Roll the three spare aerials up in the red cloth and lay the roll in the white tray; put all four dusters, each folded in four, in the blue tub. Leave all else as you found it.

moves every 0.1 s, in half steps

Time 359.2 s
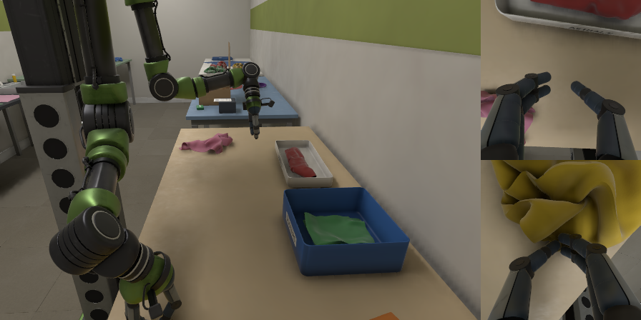C524 R456628351500600500413500450000t500491646i512504647m488505647e420553424 L513602549509600500504500400031t500524646i512477647m488477647e425552541

Rt500530482i500477487m500478488
hold
Ri500480488
Rt500527483m500479488
hold
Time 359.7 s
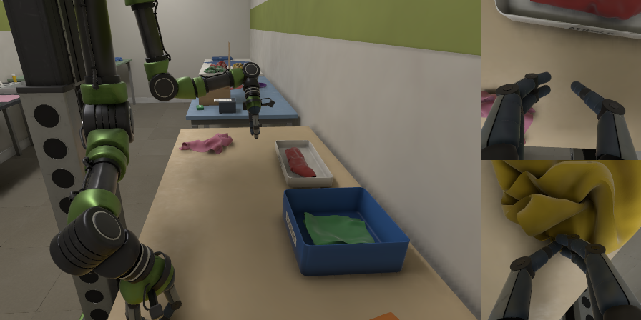C524 R456628351500600500413500450000t500493645i512501646m488505646e420553424 L513602549509600500504500400031t500524646i512477647m488477647e425552541

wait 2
R500494503
R503482502498502499500
R509464502
R512448501495500496500
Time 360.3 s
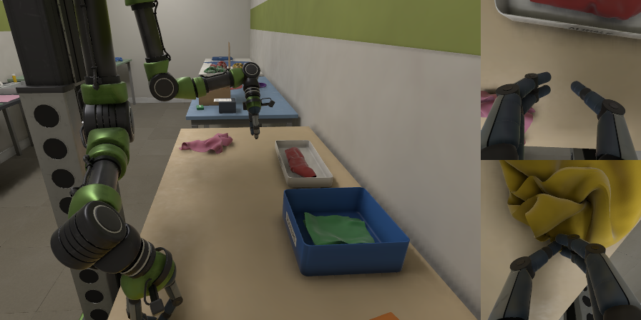C524 R457625351501600499413500451000t500493645i512501646m488505646e420553425 L513602549509600500504500400031t500524646i512477647m488477647e425552541

R517432500494500495500
R523418500492498494500
R528408496490498493500
R533400492487496490500
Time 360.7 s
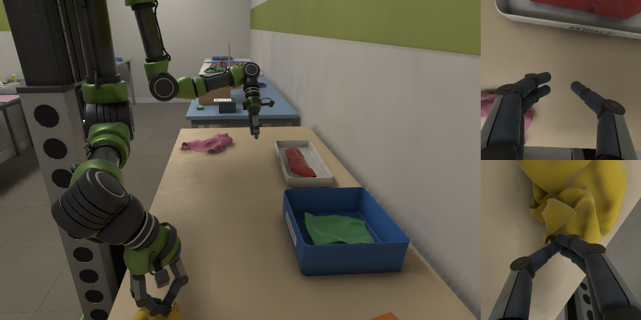C524 R461611350504600494413500450000t500493645i512501646m488505646e419553427 L513602549509600500504500400031t500524646i512477647m488477647e425552541

R536398489487496488500
R538396489485494486500
R540396487484494485500
R538396486482494484500
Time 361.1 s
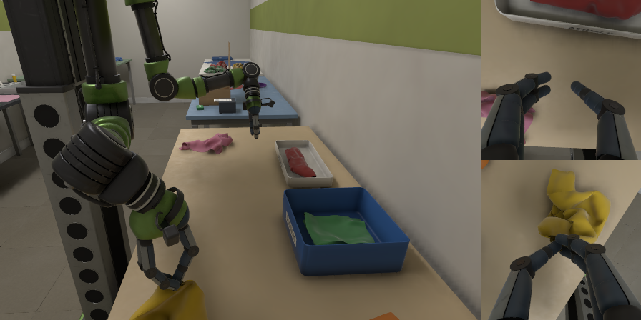C524 R468594348512598485415502448000t500493645i512501646m488504646e419553428 L513602549509600500504500400031t500524646i512477647m488477647e425552541

R538398486482494484500
R538398486482494484500
R540398487484494485500
R540398490485494484500t500524485
